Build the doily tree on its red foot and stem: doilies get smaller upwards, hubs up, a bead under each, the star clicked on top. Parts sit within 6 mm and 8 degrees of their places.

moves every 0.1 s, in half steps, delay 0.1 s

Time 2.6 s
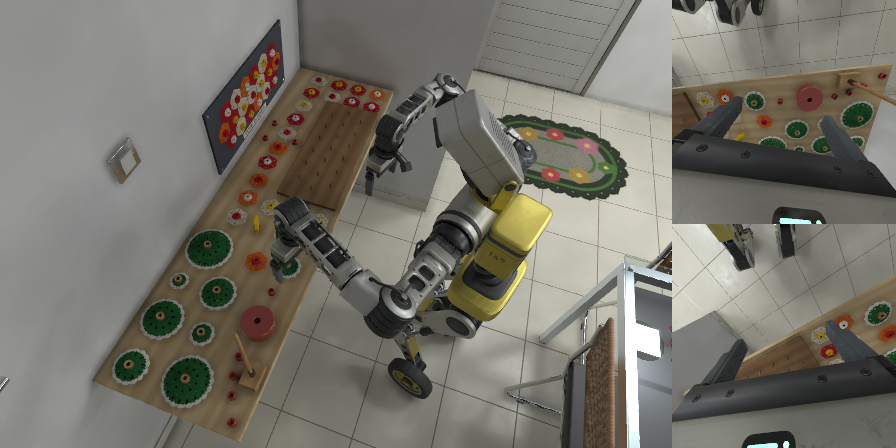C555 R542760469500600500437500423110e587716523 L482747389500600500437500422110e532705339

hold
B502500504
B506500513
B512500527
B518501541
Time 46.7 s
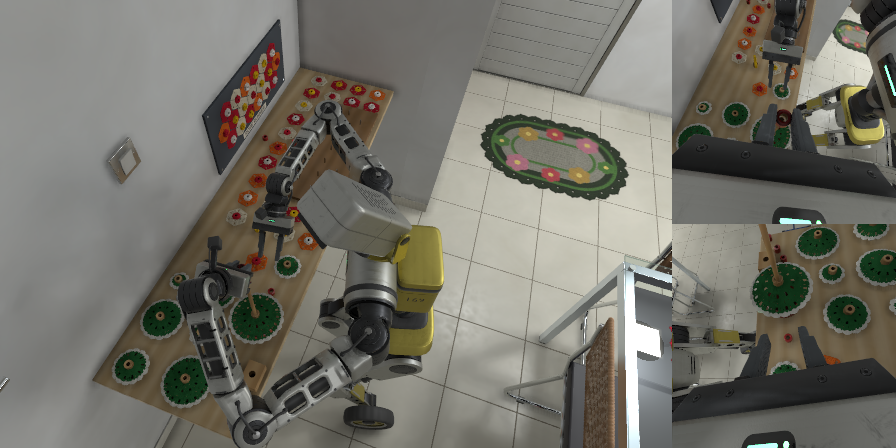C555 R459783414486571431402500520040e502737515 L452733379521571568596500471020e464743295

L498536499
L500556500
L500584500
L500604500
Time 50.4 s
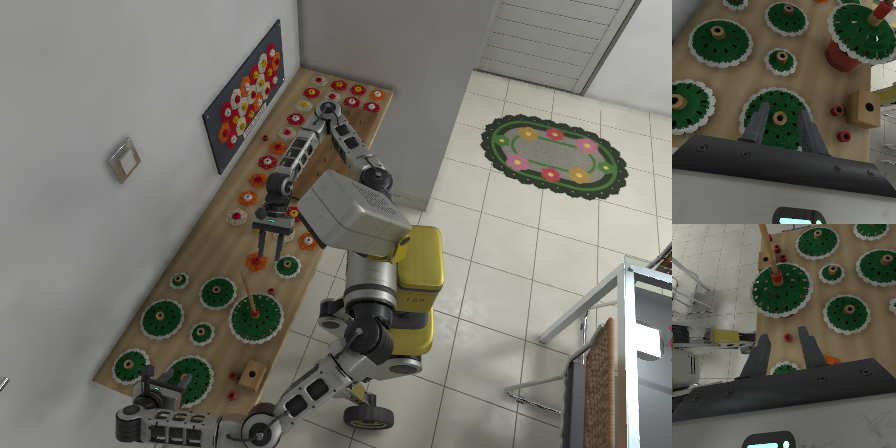C555 R459783414486571431402500520040e502737515 L405804336518571568597500475040e468764296

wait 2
R498500499 L502514505500500500497
R492502498500502500500 L502530510
R468508488500506500500 L502540510500500500497
R438516476500512500500 L501538507
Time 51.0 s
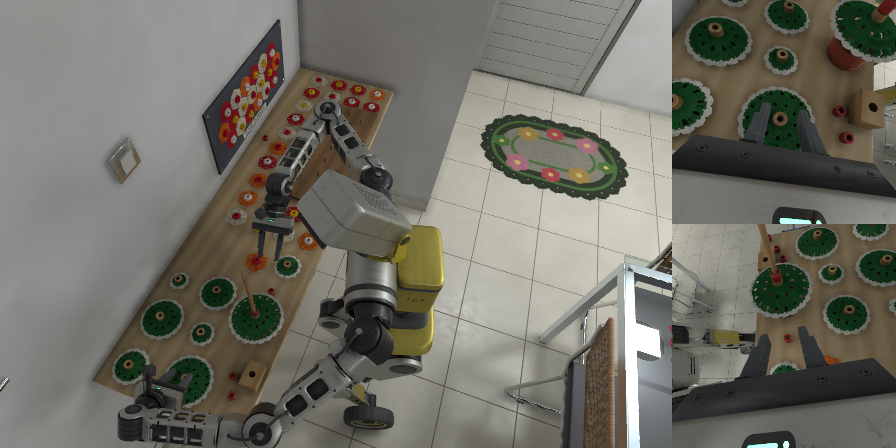C555 R458783413485571431402500521040e501737514 L405807337518571568597500475037e468766297

R413522463500518500500 L502530505500500500497
R399526461500520500500 L501522503
R395528459500522500500e427502441 L500514500500500500497
R394528458500522500500e431502436 L500506500e499496497
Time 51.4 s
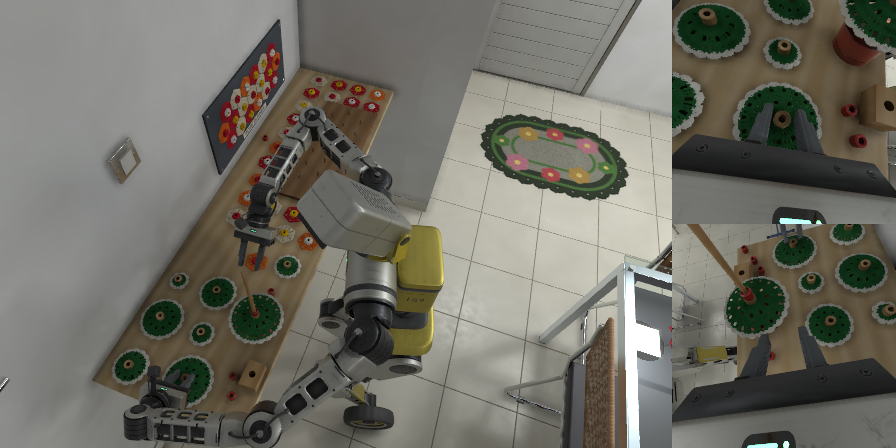C555 R442788407478571433405500532040e488738506 L406813338518571568597500475031e468768298

R392526457501522503500 L500502500500500500497
R393526460501522503500
R393528460499524502500 L500502500500500500497
R391528459499524502500
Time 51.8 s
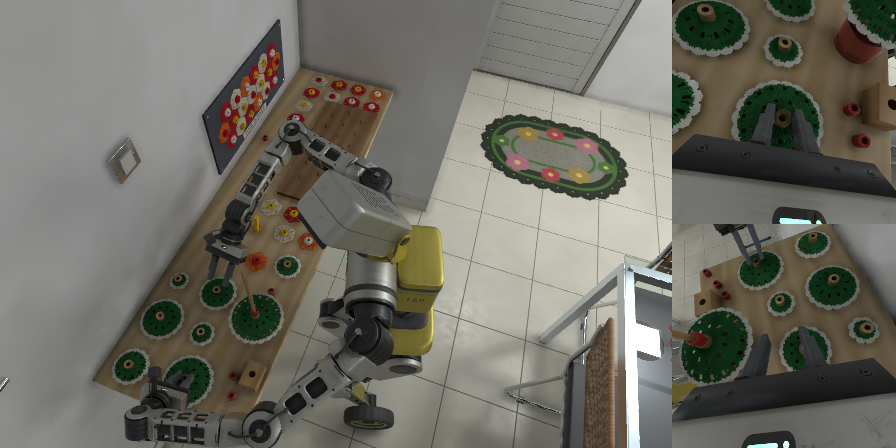C555 R419794398468571437411500546040e474740492 L406814338518571568597500475025e468768298

R393526460500522500500
R393526460500522500500
R394526461499522502500
R401526461501522503500
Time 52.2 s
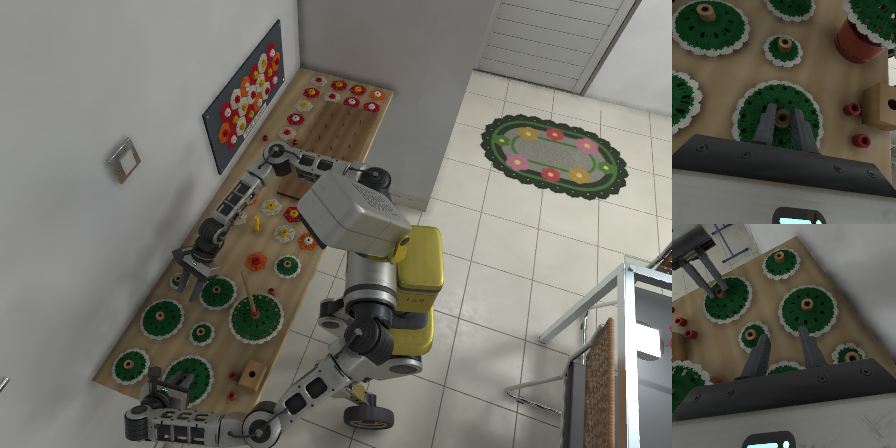C555 R397800389458571443420501560040e465745474 L406814338518571568597500475023e468768298

R421518470501516503500
R447512480500512500500 L500494500
R470506492 L501468503
R487504496 L503438504
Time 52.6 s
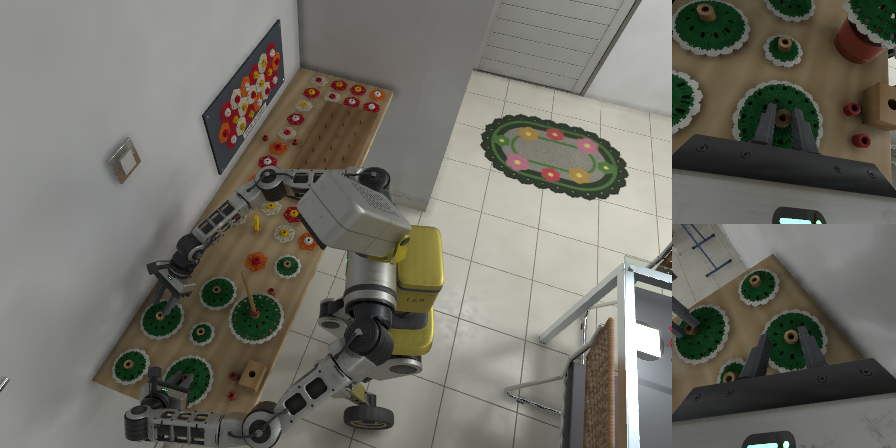C555 R380804382452571449427500569040e461751456 L406814338518571568597500475023e468768298

R496500500 L513414511
L523402521
L531398527
L535396529
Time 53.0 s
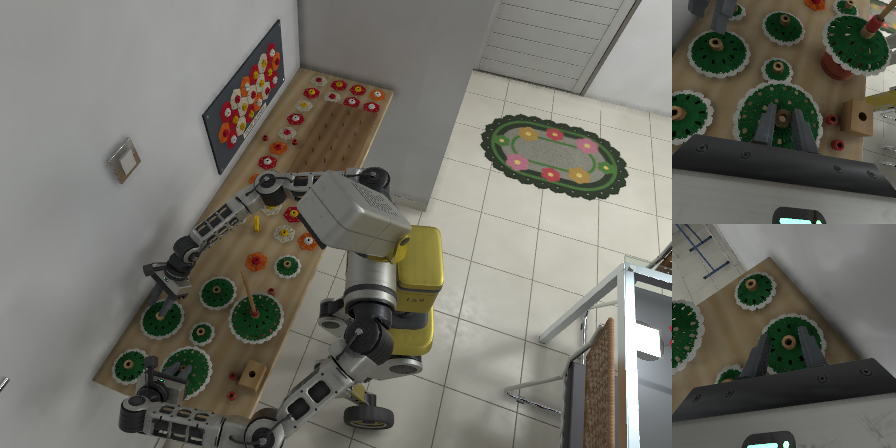C555 R378804382451571449428500569040e460751454 L408797340517571568597500475023e470764293

L536394531501502498500
L538394532e500466487
L538396532e498466490
L536396531502502501500e493464496
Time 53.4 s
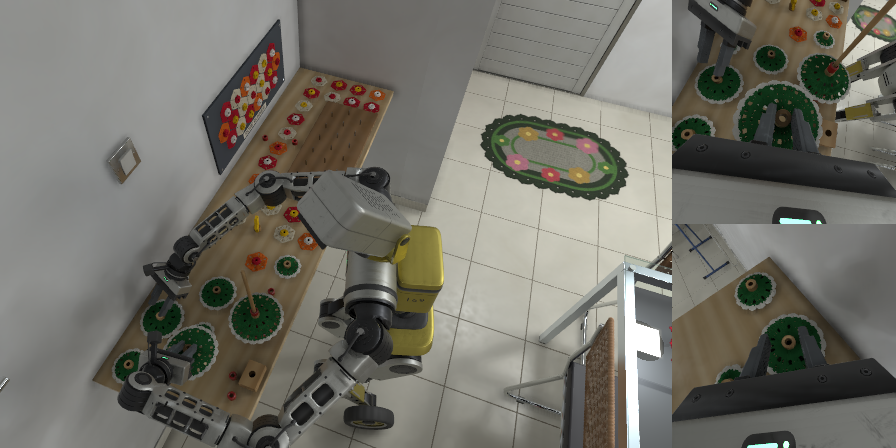C555 R378804382451571449428500569040e460751454 L416775347518571568597500474023e471758288

L534396530
L534396530500502500500
L535396533
L537396534501502498500
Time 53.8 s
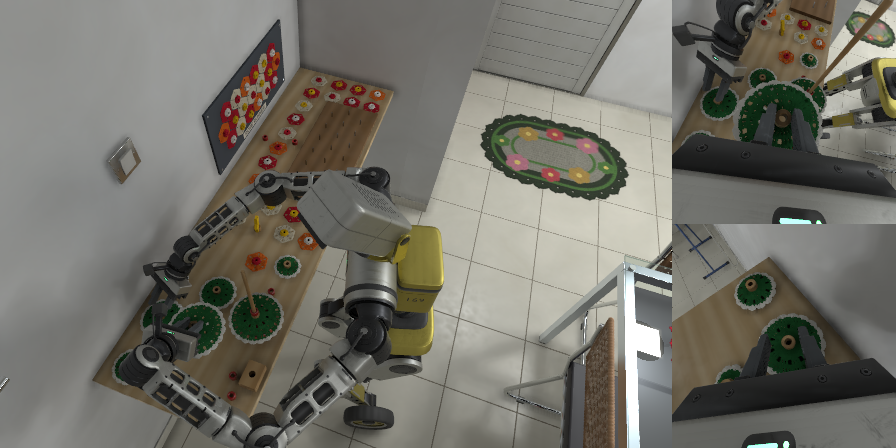C555 R378804382451571449428500569040e460751454 L423753353518571568596500474023e469750289

L538396532
Re500502500 L540402536e485442517
L551424546500502500500e497448505
Re498492499 L562452555
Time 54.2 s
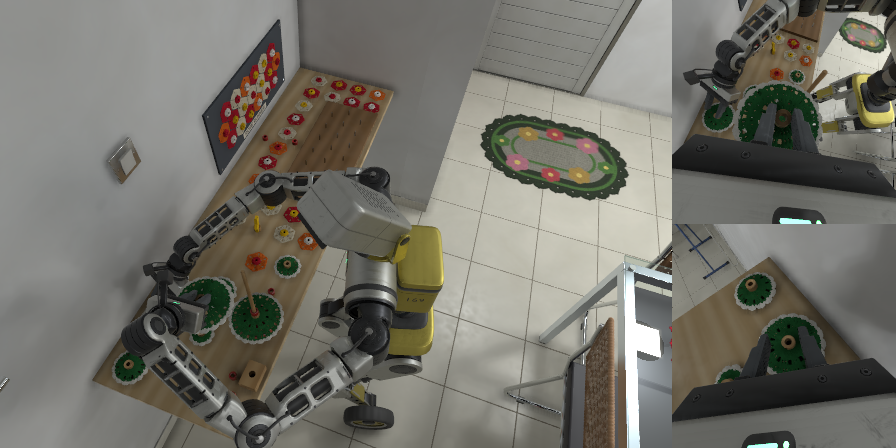C555 R378804382451571449428500569040e461751454 L431731361519571568596500473023e465740293

L569492564
L572520565502502501500
L559528552
L540522536
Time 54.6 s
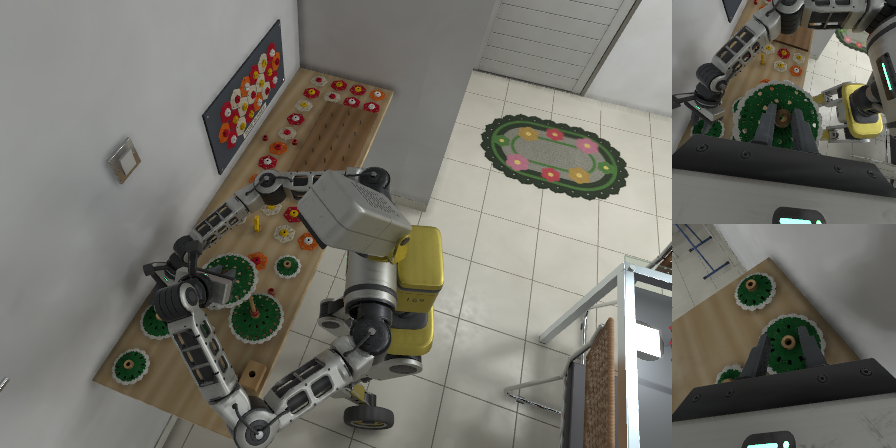C555 R378804382451571449428500569040e460750454 L446727374520571567596500472023e465737293

L520514519
L507506508
hold
hold
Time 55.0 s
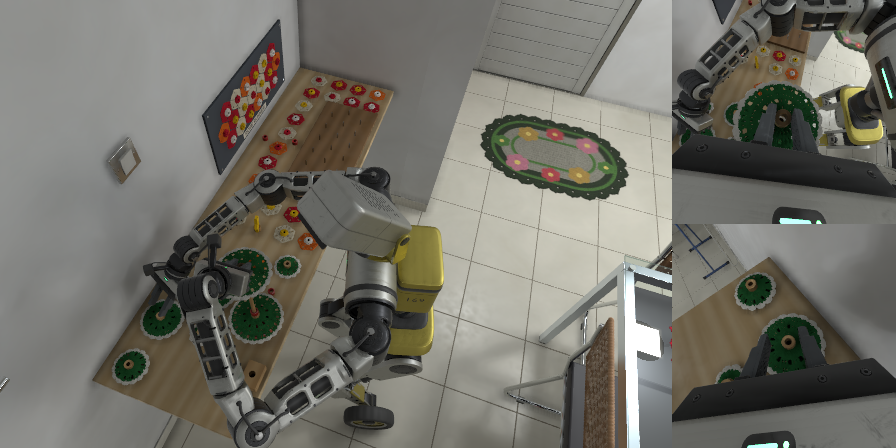C555 R378804382451571449428500569040e460750454 L451730379520571568596501472023e465738293

L500500500
hold
L500502500
L500506500
L501510498
L501514498
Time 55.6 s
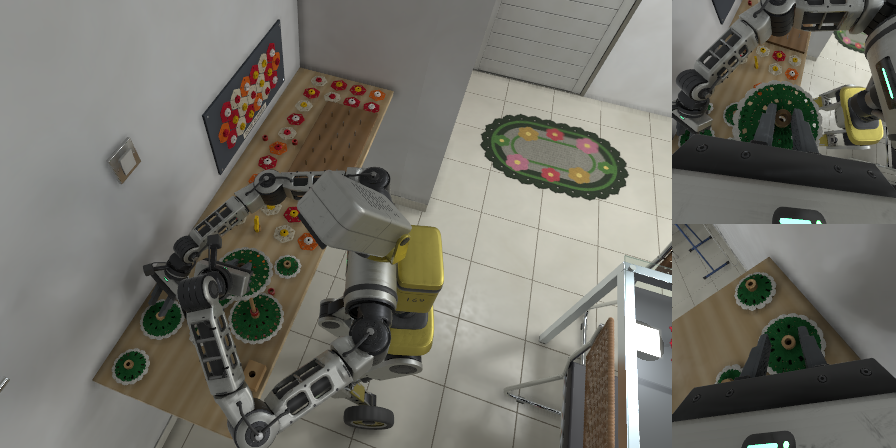C555 R378804382451571449428500569040e460750454 L451731379520571568596500471023e465739293

L500518500
L500522500
L498530499
L498560499
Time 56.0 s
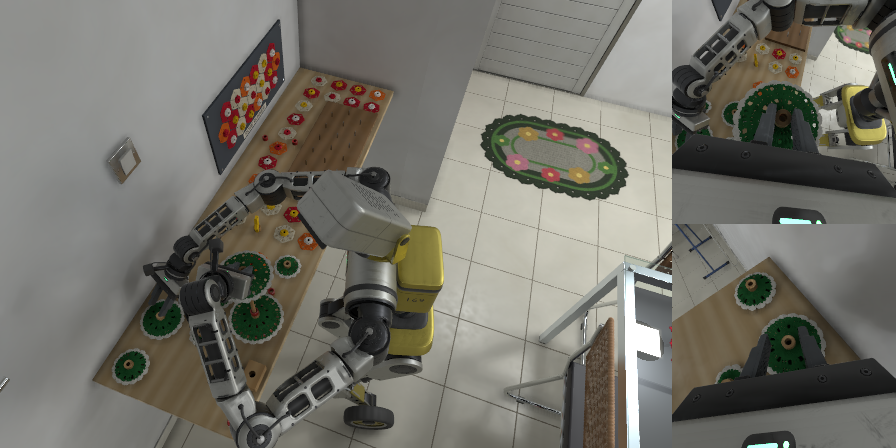C555 R378804382451571449428500569040e460750454 L452735379520571568596500471023e466741291

L500592500
L500610500
L500614500
L500614500
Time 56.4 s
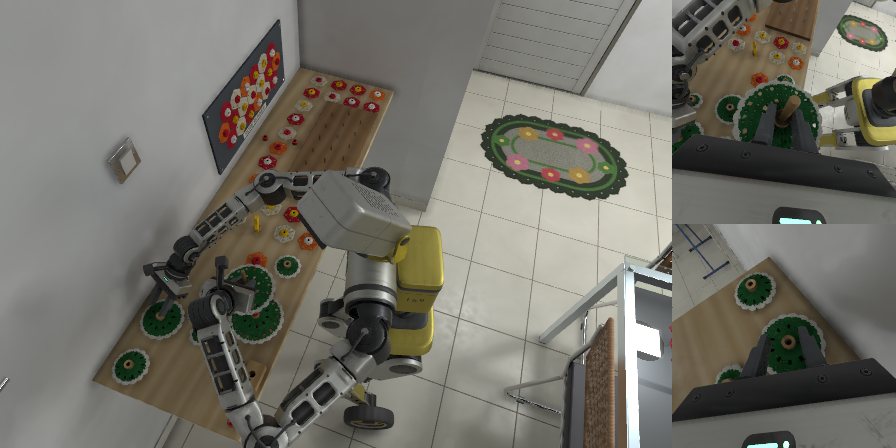C555 R378804382451571449428500569040e460750454 L451755379520571568596500471023e470750287

L501614498
L501612498
L500606500
L500580500
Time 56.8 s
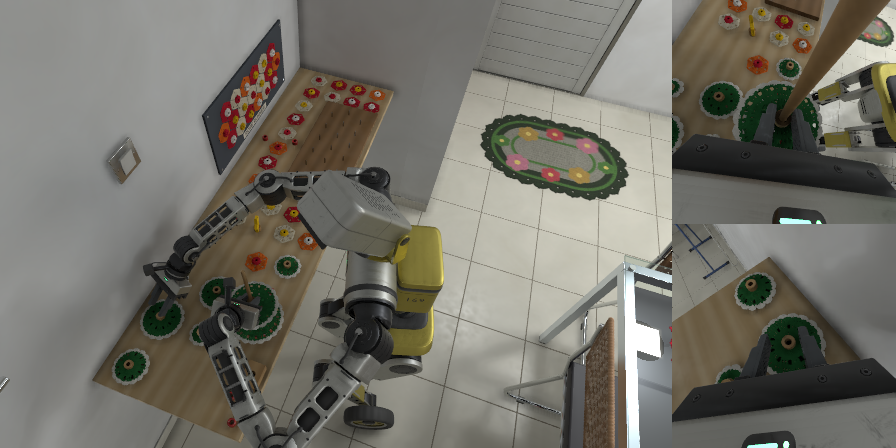C555 R378804382451571449428500569040e460750454 L452779379520571568596500471023e477760283

L498552499
L498528499
L500512500500500500514
L500502500
